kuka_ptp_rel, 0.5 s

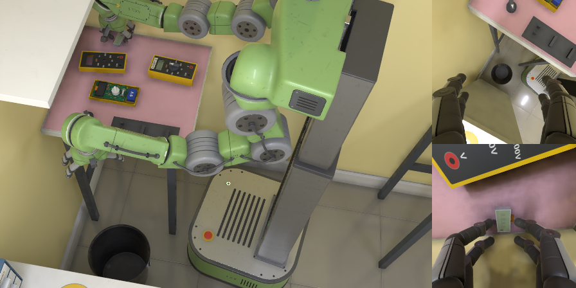R joints -3 36 23 32 124 110 142, 656 -257 24, 3 -34 -94, 100 8 0, 36, tips 18 -26 147, 18 26 147, -18 26 147, -18 -26 147. L joints 24 -25 82 62 130 155 138, 460 299 141, 15 -21 -97, -76 -65 3, 126, tips 18 74 147, 18 -74 147, -18 -74 147, -18 74 147. Torso joints 698. Base. Camera -10 858 1366, 12 -51 -85, -94 -33 7

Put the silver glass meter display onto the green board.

R: PTP_REL {A1 -0.02, A2 0.14, A3 -0.20, A4 -0.11, A5 0.11, A6 -0.21, A7 0.18}
R: GRIP(24.0)
R: SET_thumb({thumb_x 0.0, thumb_y 5.1, thumb_z 0.0})
R: SET_index({index_x 0.0, index_y -6.1, index_z 0.0})
R: SET_middle({middle_x 0.0, middle_y -6.5, middle_z 0.1})
R: SET_ring({ring_x 0.0, ring_y 4.6, ring_z 0.1})
L: PTP_REL {A1 -0.02, A2 0.05, A3 -0.03, A4 -0.03, A5 0.00, A6 -0.01, A7 0.02}
